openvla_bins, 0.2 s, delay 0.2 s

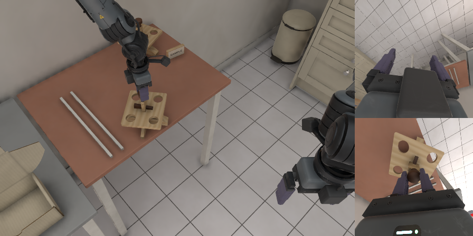R -121 -86 1019, 0 59 80, 39 74 -55, 32. L 262 158 593, 0 59 81, -100 0 0, 94. Base. Camera 935, 0 -59 -81

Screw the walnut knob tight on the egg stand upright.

128 128 128 128 128 128 120 128 128 128 128 128 128 255 128 128 128
